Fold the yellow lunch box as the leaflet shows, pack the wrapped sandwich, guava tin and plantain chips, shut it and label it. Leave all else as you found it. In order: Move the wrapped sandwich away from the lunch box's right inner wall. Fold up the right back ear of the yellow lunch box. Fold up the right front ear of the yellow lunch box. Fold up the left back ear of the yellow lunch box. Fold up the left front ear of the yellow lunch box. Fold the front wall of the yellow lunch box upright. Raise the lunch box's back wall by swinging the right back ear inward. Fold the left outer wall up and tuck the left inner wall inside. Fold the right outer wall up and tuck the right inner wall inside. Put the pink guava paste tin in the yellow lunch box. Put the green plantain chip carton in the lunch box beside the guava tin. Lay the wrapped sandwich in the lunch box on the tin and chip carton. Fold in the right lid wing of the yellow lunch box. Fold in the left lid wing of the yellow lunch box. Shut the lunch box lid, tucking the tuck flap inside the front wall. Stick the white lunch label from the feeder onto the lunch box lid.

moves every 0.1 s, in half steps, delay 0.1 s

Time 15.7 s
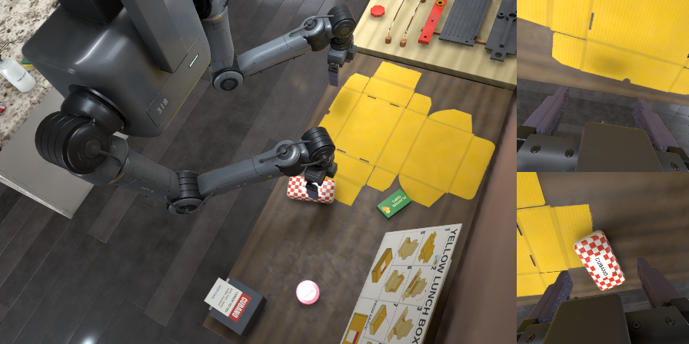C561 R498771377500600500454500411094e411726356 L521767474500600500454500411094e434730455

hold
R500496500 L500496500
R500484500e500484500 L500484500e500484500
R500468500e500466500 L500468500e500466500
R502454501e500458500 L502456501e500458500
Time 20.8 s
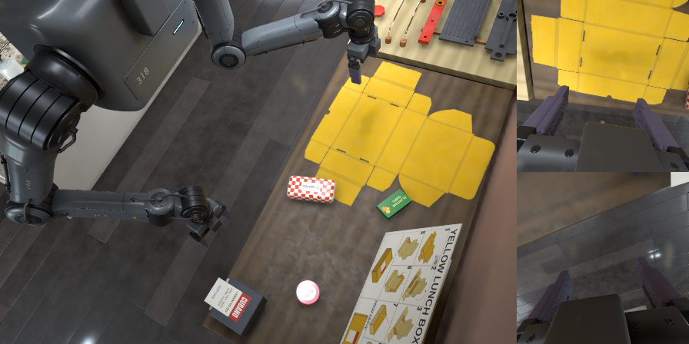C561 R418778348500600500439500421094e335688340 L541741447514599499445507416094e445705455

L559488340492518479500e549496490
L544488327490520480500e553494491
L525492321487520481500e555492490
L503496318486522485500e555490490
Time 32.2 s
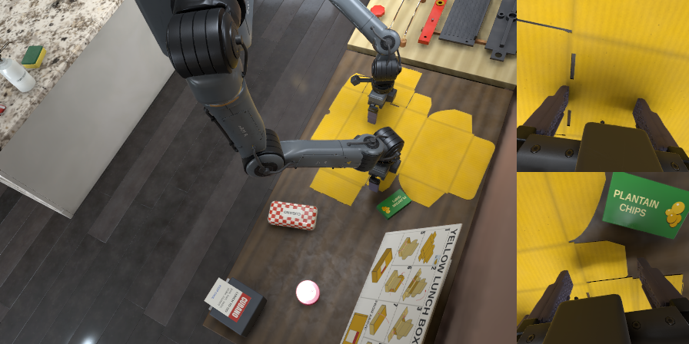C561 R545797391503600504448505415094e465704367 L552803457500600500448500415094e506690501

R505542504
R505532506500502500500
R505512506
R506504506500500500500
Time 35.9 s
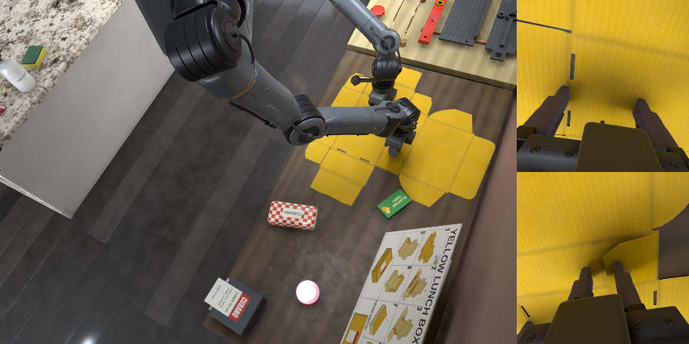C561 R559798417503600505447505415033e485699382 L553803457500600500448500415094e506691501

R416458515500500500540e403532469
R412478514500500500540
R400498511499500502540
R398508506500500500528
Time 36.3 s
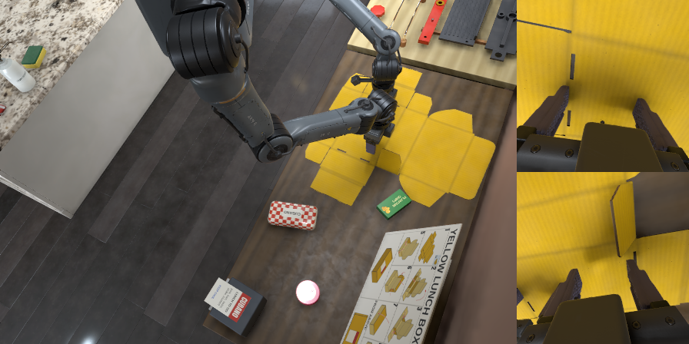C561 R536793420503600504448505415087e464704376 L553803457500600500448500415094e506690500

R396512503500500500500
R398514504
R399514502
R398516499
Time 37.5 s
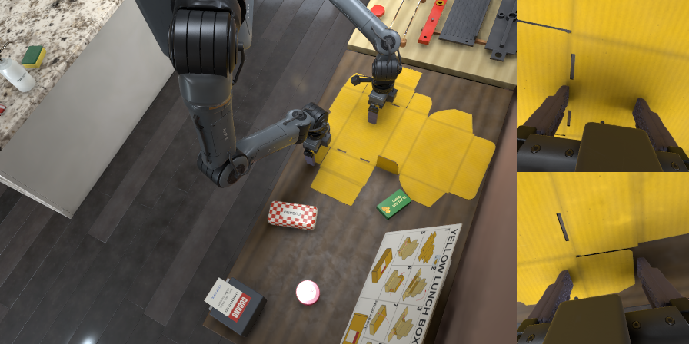C561 R498803422502600504448504415094e442703363 L553803457500600500448500415094e506690501

R509502511
R507500511
R505494506
R505488506
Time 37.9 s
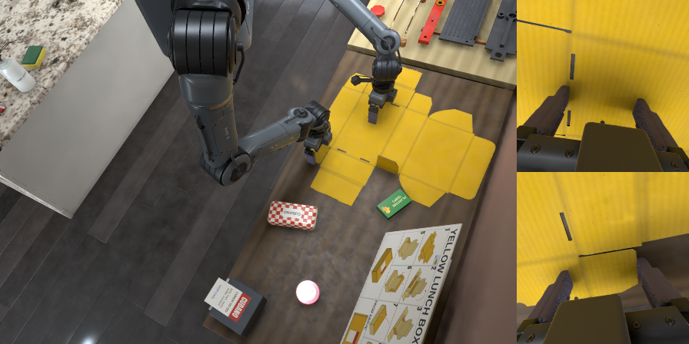C561 R499803423502600503448504415094e443704364 L553803457500600500448500415094e506690501

R506480508
R507474511
R510468514
R514464517
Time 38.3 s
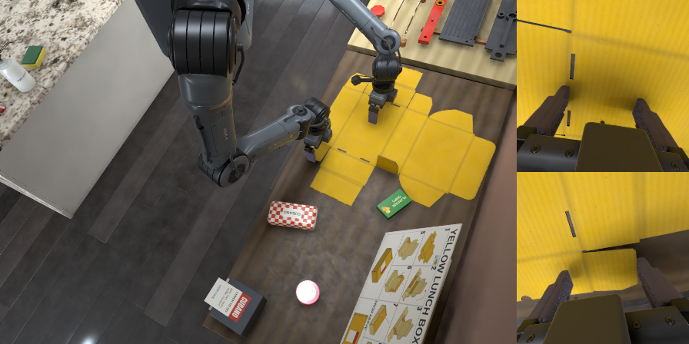C561 R499798424502600503447504415094e442703363 L553803457500600500447500415094e506690501

R517460524
R522460530
R527464540
R533468548505498497491
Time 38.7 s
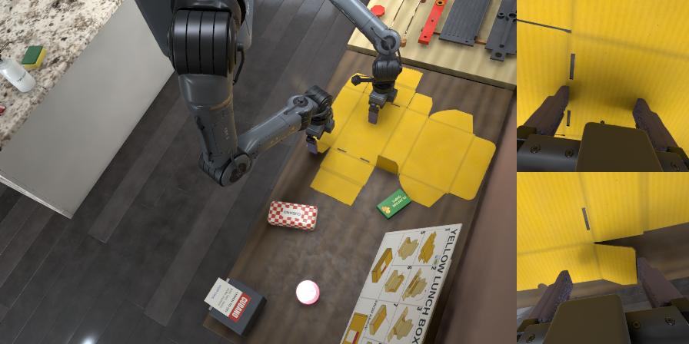C561 R503788430501600502447502415094e443704365 L553803457500600500447500415094e506690501

R538480558
R540496561506500495472
R535518555
R525538539506498495473
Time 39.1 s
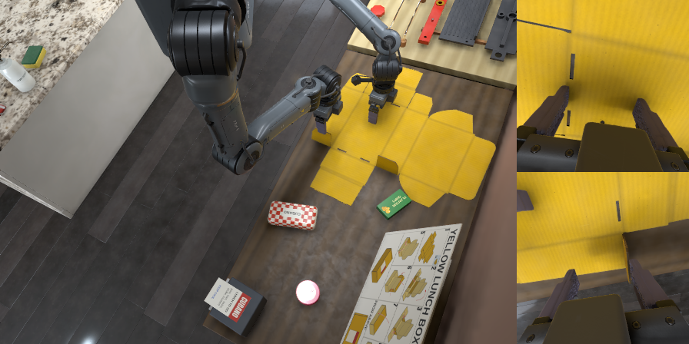C561 R510785442502600503447504415065e452705374 L553803457500600500447500415094e506690500

R514552521
R508558513503500499482
R506552508
R501546503
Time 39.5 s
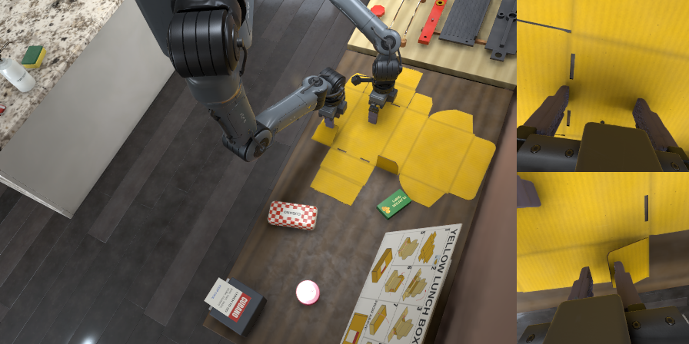C561 R513797446502600504448505415032e456705381 L553803457500600500447500415094e506691500

R499530497
hold
R499502497
hold
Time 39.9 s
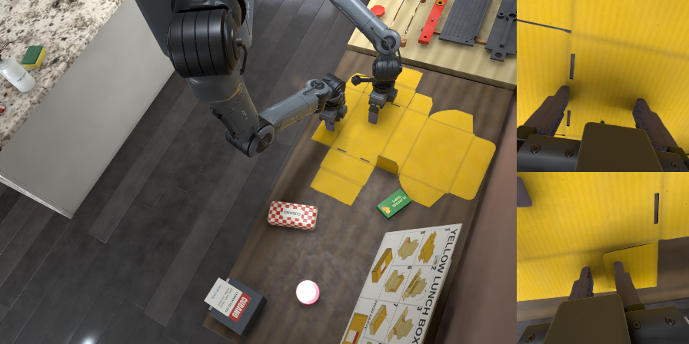C561 R513801446503600505448505415032e457704383 L553803457500600500447500415094e506690500

hold
R490474484499500502514
R480448469497500501500
R473452454
R464468447497502501500e464498442
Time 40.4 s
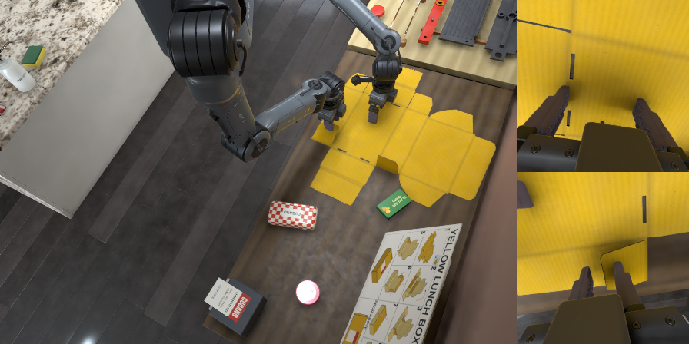C561 R509792440502600504448505415032e451705375 L553803457500600500447500415094e506690500

R460478439497502503500
R462484440497500503500
R475492461497500501500
hold
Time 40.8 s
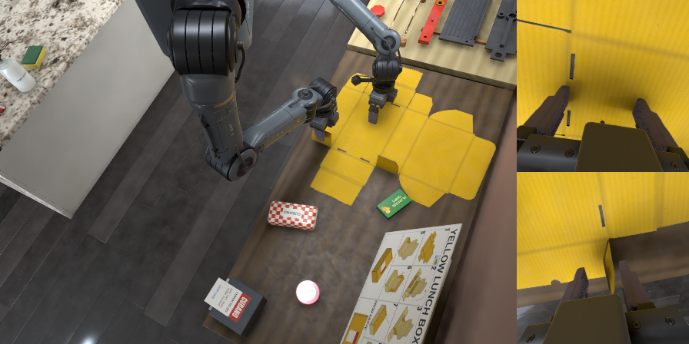C561 R503789429501600502447502415046e444704365 L553803457500600500447500415094e506690500

hold
R498500499
hold
R499500497500500500486
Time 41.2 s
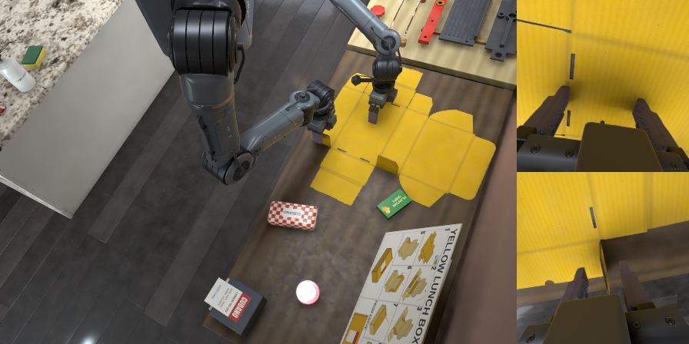C561 R502789429501600502447502415046e444704365 L553803457500600500447500415094e506690500

R499508497
R499520497
R498520499
R499510497
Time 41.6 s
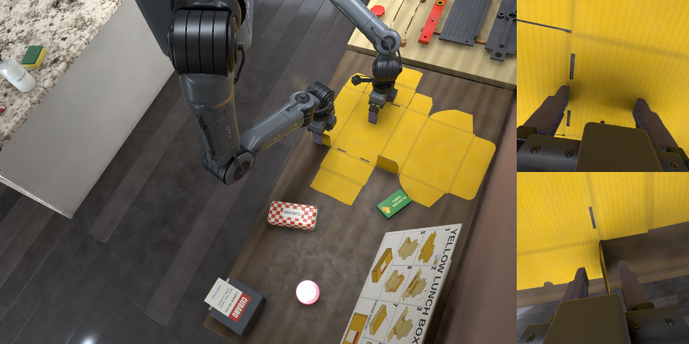C561 R502792429501600502447502415032e444704366 L553803457500600500447500415094e506690500

hold
R499500497500500500467
hold
hold
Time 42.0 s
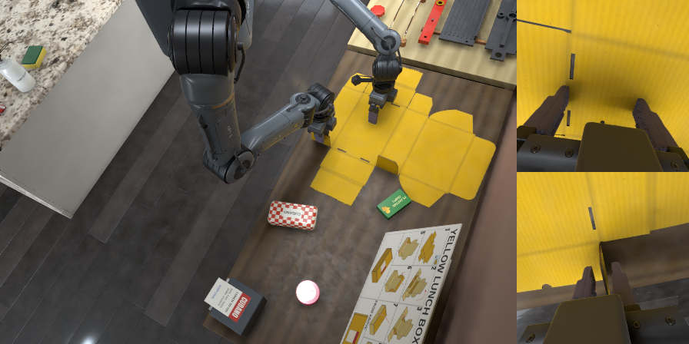C561 R502792429501600502447502415011e444704366 L553803457500600500447500415094e506690500

hold
hold
L494506500
L494486500
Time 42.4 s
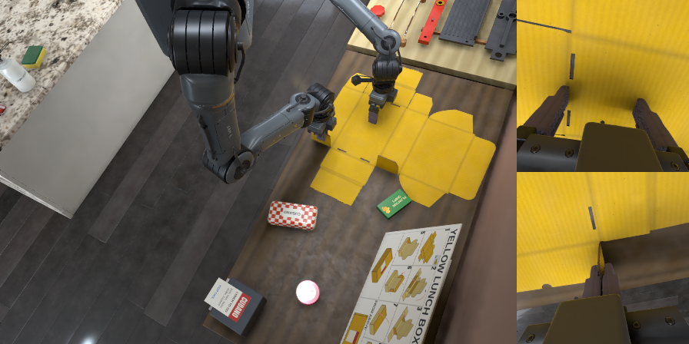C561 R502792429501600502447502415006e444704366 L553803457500600500447500415094e506690501

R492502491500496500500 L501476511498494499500
R482502484500488500500 L519478525498486499500
R476502478500482500500 L527490534497482501500
R472502475498480499500 L530494532497482503500
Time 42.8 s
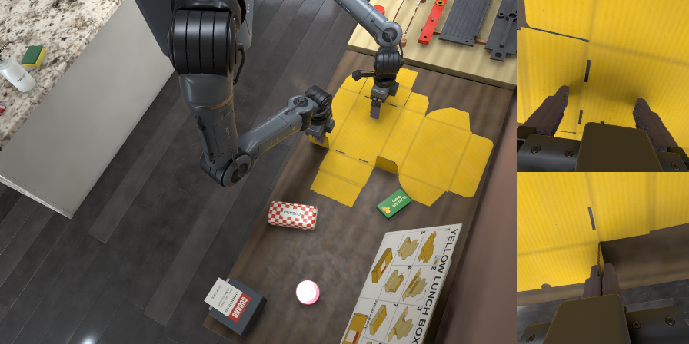C561 R499792426501600502454503411006e442703362 L556799461500600499455499411094e506690506

R474502475498480499500 L528494536497482503500
R474502477500480500500 L530492537496482501500
R474502475500482500500 L528494536496482501500
R472502475500482500517 L529494534497482501500
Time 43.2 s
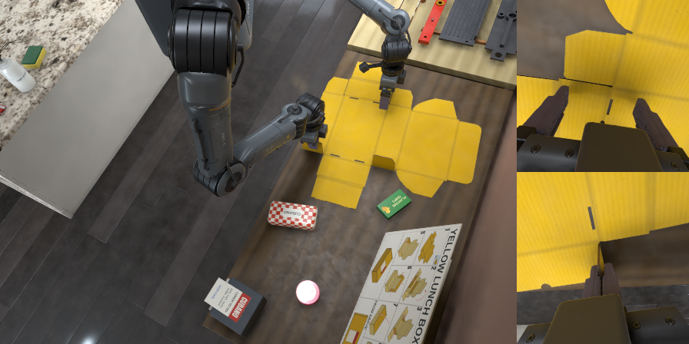C561 R493792420501600502467502406006e439701355 L562797470499600496468495405094e508688508

R481502481500486500500 L522496524498488499500
L509498511500494500500
hold
hold
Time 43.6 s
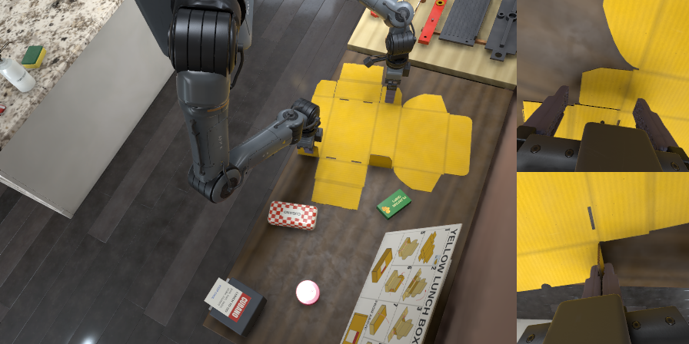C561 R491792418501600502473502404014e438700352 L565797473499600495474495404094e509687508

R500500500
R500500500500500500540
R516502495498492499540
R544502487498478499540
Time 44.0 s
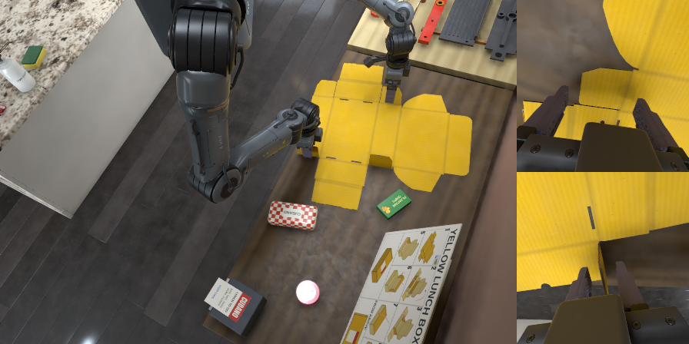C561 R492792417501600502475502403051e439701353 L564797473499600495474495404094e509687508

R564502484500470500540
R567504487499468502528
R564512497499468502500
R563518507498468499500
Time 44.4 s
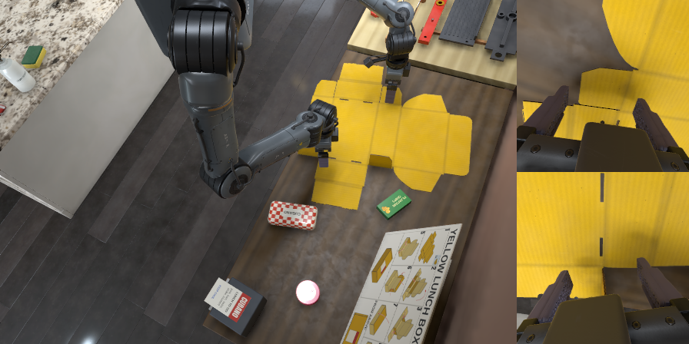C561 R506793415500600501499501400094e447703357 L565797473499600495474495404094e509687508

R560520515498468499500
R561522519500470500500
R560524521500470500500
R559524520500468500500
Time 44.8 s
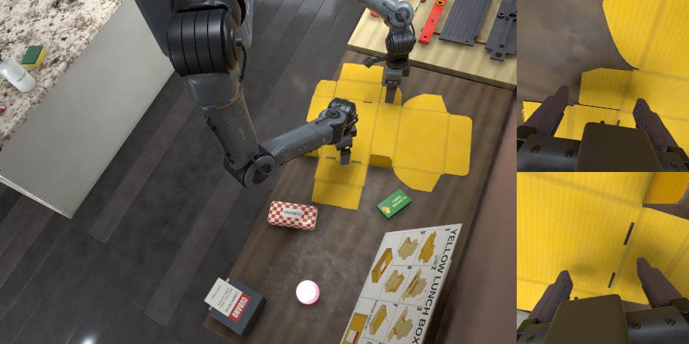C561 R519799419500600500523500403094e461704364 L565797473499600495474495404094e509687508

R543522516500476500500
R519522506
R500522500
R496522499
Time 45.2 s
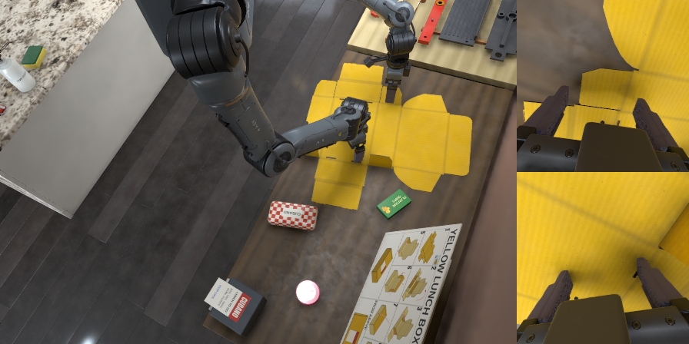C561 R525803421500600500533500406094e469703368 L565797473499600495474495404094e509687508

R500520500500500500500
hold
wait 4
L503498505
hold
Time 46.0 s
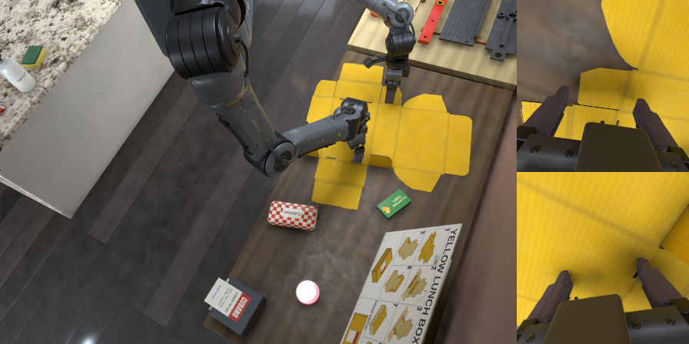C561 R525803421499600500533500406094e470703368 L565797472499600495474495404094e509687508

hold
L501502503
L501522498
L500538492500502500500
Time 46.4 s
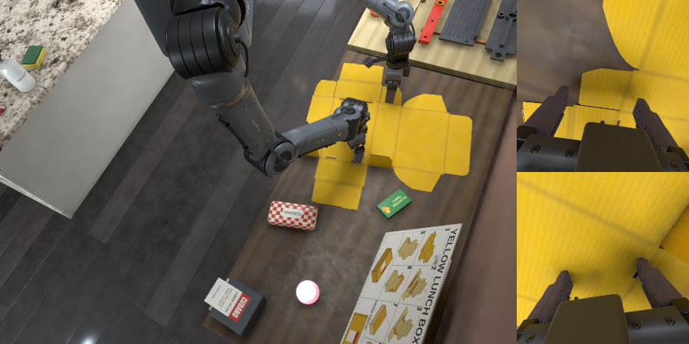C561 R525803421499600500533500406094e469703368 L565798473499600495474495404094e510687506

L501530490
L502512494
L498502493
L495500488
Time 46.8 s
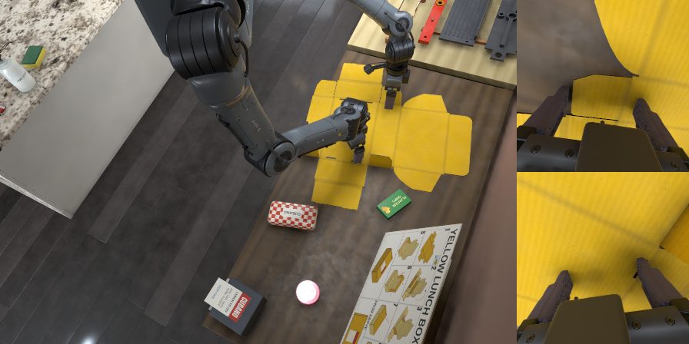C561 R525803421499600500533500406094e469703368 L565803471499600495473495404094e511686500

hold
L497498495
L497492495
L498486493
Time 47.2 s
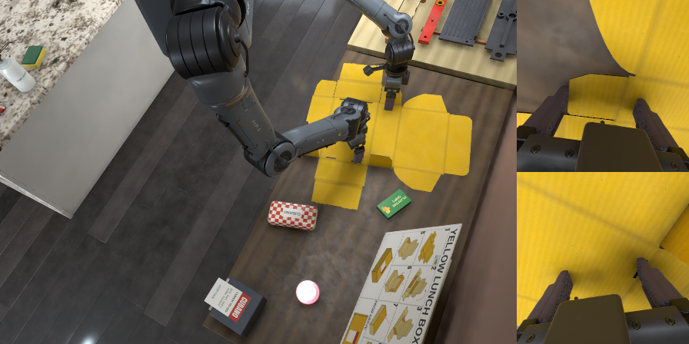C561 R525803421499600500533500406094e469703368 L564803470499600496473496404094e511687501

L497480491
L495474488
L495470484
L494466479e497500522
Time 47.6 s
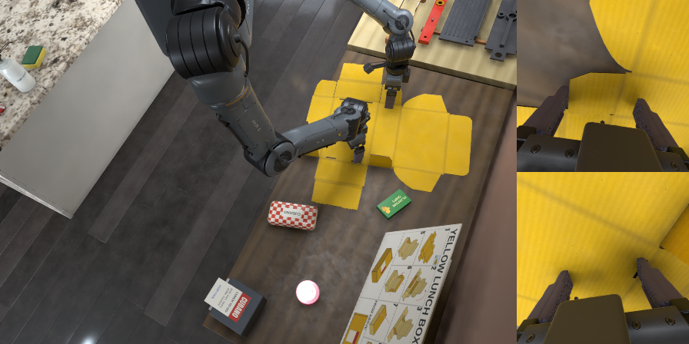C561 R525803421499600500533500406094e469703368 L564798469499600496473496404094e509688505

L492464472
L488462465
L485466453
L482472444496500501491
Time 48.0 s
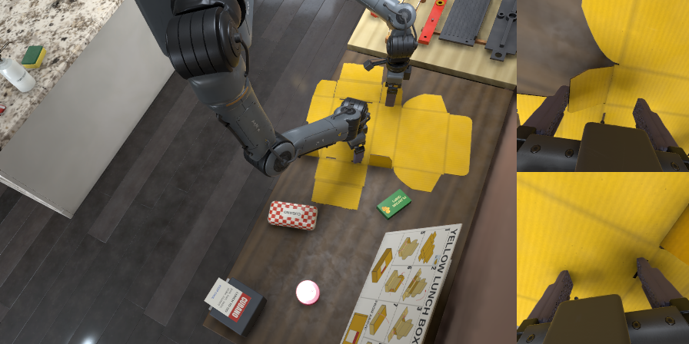C561 R525803421499600500533500406093e469703368 L563789463499600497473497404094e508688508

L479482435
L477498432493502502472
L480518437
L481538446491502501464
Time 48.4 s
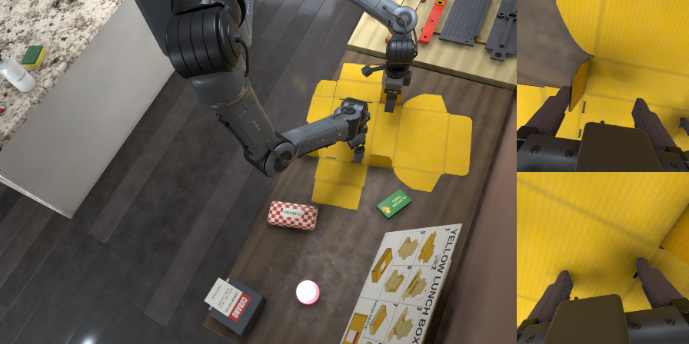C561 R525803421499600500533500406093e470703368 L559785451499600498474498404076e507689502

L489552469
L494556486497502501480
L499552491
L501544498498500499500
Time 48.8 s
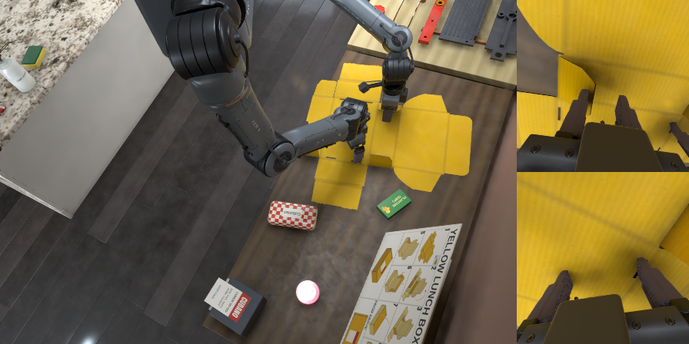C561 R525803421500600500533500406093e469703368 L557796444498600496473495404033e508689492

L501528504
hold
hold
L481478515500500500540e490510551
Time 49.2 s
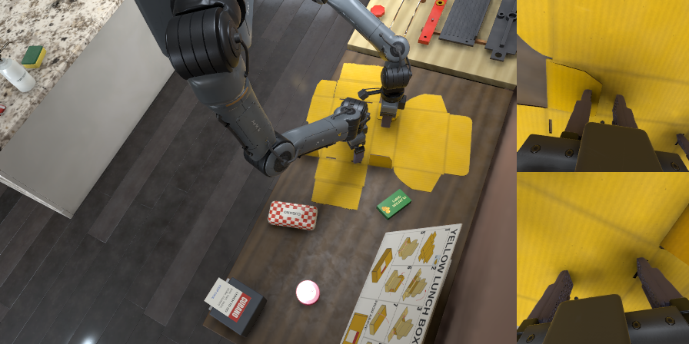C561 R525803421500600500533500406093e469703368 L557801444499600495473495404033e509688489

L459456529500500500540
L444458545500500500540
L435474553500500500540
L429490566500500500540
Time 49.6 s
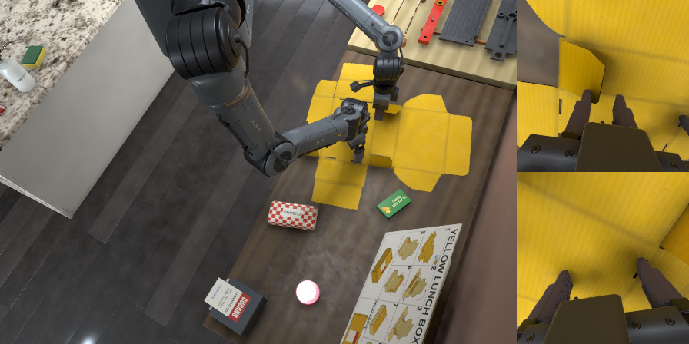C561 R525803421499600500533500406093e469703368 L548793450499600495473495404033e500693509

L429502572500500500540
L430508575499500502540
L430512575499500502540
L429514578500500500540e455486578
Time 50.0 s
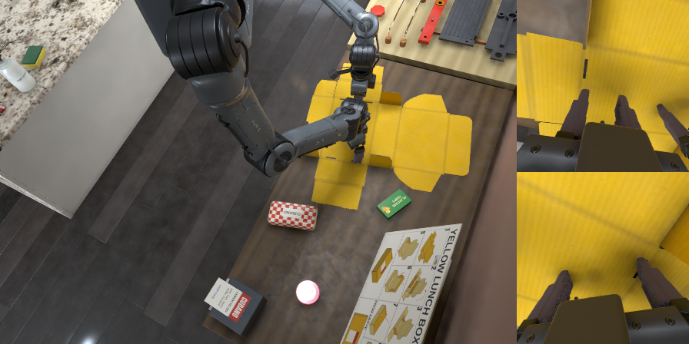C561 R525803421500600500533500406093e469703368 L532793465499600495473494404054e487694527

L432516577500500500533
L434516578
L432514577
L445520562
